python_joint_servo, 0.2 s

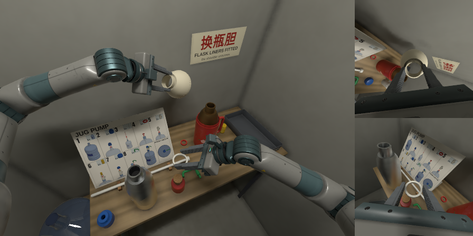R joints 38 36 -59 134 -126 64 3, 442 30 224, 18 74 -65, 97 -23 0, 60. L joints 76 47 -67 125 -129 66 154, 669 113 433, 69 -44 -58, 62 -4 78, 56. Torso joints 888. Base. Camera 137 10 765, 70 8 -71, 12 -99 0
right.servo_j([0.671, 0.625, -1.027, 2.341, -2.202, 1.112, 0.053])
right.gripper.move(0.060)
left.servo_j([1.334, 0.821, -1.169, 2.186, -2.246, 1.147, 2.693])
left.gripper.move(0.056)
torso.move(0.888)
base.move(0.000, 0.000, 0.000)

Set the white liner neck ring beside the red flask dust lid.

right.servo_j([0.596, 0.636, -1.123, 2.217, -2.160, 0.964, -0.196])
right.gripper.move(0.054)
left.servo_j([1.334, 0.822, -1.169, 2.187, -2.248, 1.146, 2.693])
left.gripper.move(0.047)
